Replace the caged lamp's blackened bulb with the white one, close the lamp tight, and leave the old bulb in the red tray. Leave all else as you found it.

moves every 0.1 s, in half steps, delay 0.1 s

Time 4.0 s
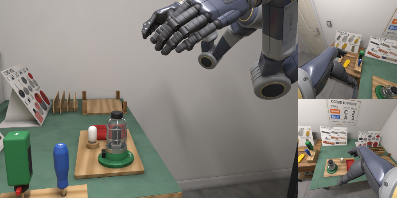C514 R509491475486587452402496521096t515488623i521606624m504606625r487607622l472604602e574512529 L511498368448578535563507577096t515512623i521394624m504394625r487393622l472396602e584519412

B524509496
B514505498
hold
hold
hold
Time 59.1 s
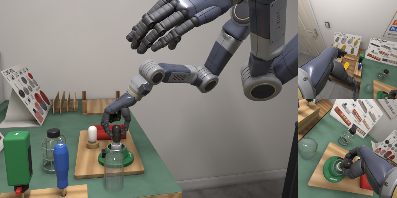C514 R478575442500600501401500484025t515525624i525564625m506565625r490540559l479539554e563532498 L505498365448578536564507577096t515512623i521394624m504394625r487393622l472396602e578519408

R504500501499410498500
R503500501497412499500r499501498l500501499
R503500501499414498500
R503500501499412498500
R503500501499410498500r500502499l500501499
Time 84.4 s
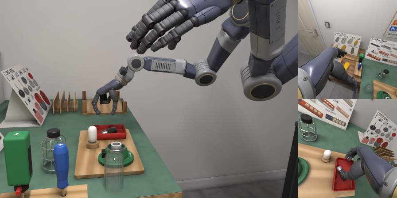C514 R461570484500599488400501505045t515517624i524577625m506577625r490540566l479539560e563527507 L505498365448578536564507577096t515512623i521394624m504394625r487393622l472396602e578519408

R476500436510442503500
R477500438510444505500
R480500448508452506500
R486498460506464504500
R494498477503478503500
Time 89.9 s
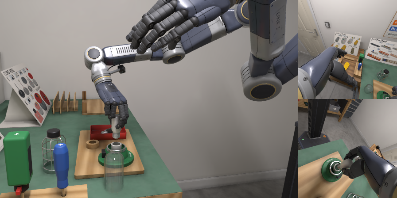C514 R478568441500600499569500428025t515526624i524566625m506566625r490543556l478542551e526505487 L505498365448578536564507577096t515512623i521394624m504394625r487393622l472396602e578519408

R504520499
R504516499
R504514499
R504508499
hold
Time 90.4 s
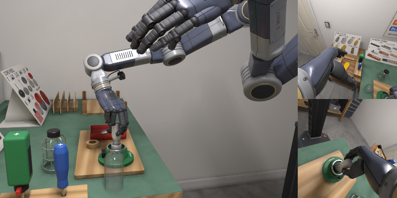C514 R478573442500600500569500428025t515526624i524566625m506566625r490543556l478542551e526506485 L505498365448578536564507577096t515512623i521394624m504394625r487393622l472396602e578519408

hold
R504498499500546500500
R502498499500592500500e567552579
R504498501501608502500
R504500501501608502500
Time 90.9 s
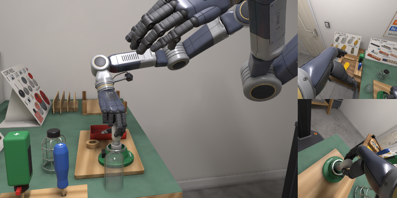C514 R478573442500600501532500405025t515526624i524566625m506566625r490543556l478542551e538516497 L505498365448578536564507577096t515512623i521394624m504394625r487393622l472396602e578520408

R504500499500608500500e593556536
R503500497500608500500
R503500497500608500500
R503500497500606500500
R503498497502604499500
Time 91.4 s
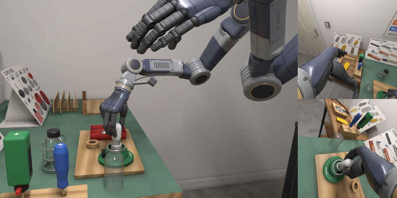C514 R478573442500600500443500418025t515526624i524566625m506566625r490543556l478542551e558528502 L505498365448578536564507577096t515512623i521394624m504394625r487393622l472396602e578519408

R503498497502602499500
R503500497503604501500
R503500497503608501500e491518444
R503500497504610499500
R503500497504610499500
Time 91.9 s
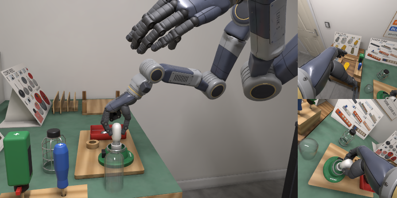C514 R478573442500600499400500502025t514526624i524566625m506566625r490543556l478542551e567538487 L505498365448578536564507577096t515512623i521394624m504394625r487393622l472396602e578519408

R503498497504608499500
R503498497504606499500t502513497i499496499m500493498e416468444
R503498497503572501500t501506499i500498500m500497499
R503496497502528499500t500499500i500501500m500501500
Rt501498500i500502500m500502500
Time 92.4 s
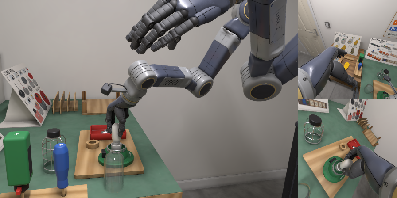C514 R478574442499600499441500581026t513526624i524566625m506566625r490543556l478542551e551534474 L505498365448578536564507577096t515512623i521394624m504394625r487393622l472396602e578519408

Rt501497500i500503500m500502500
R502500499502500499500t500496500i500504500m500503500
R502500499m500503500
Rt500498500m500503500r500499501l500500501
Ri500501500r500498504l500498504
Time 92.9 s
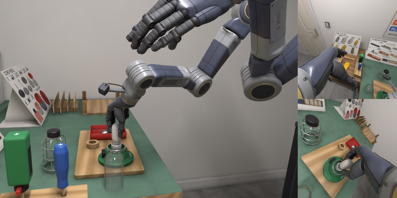C514 R478573441500600500443500582035t514521624i524571625m506571626r490543556l478542551e550533474 L505498365448578536564507577096t515512623i521394624m504394625r487393622l472396602e578519408

Rt501500500i500501500r500499503l500499503
Rr500499506l501498505
R504496499r500499505l500500503
R504492499500496500500r500500504l500500503
R502492499500462500500r500500502l500500502
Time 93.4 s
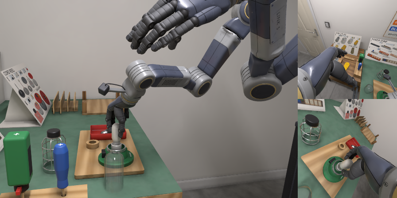C514 R478573441500600500443500582037t515521624i524572625m506573626r490541562l478540556e550533474 L505498365448578536564507577096t515512623i521394624m504394625r487393622l472396602e578519408

R502496499500420500500r500500502
R504498501500398500500l501500501e569524555
R504498501498392501500l501500501
R502498499498390501500
R501498497498392501500e529492549
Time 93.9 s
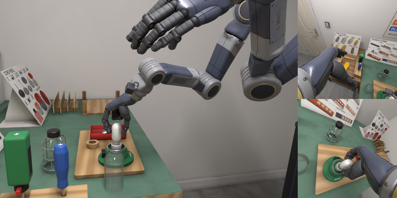C514 R478573442501600500403501526037t515521624i524572625m506573626r490541565l479540558e564538484 L505498365448578536564507577096t515512623i521394624m504394625r487393622l472396602e578520408

R501498497498394501500l500499501
R500498500498394501500
R501498502498396501500r500500501
R501498502498396501500
R503498501497394499500
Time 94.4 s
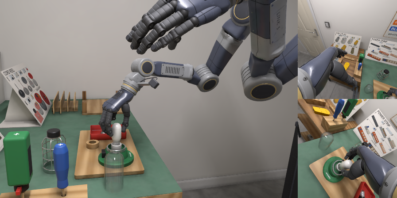C514 R478573441500600501427501432037t515521624i524572625m506573626r490541566l479539560e562531499 L505498365448578536564507577096t515512623i521394624m504394625r487393622l472396602e578519408

R502496499497394499500
R501496497497392499500
R501496496497390499500t500501500i500499500m501499500
R501496496498392501500t500505500i500495500m501495500
R503500497498392501500e408432417
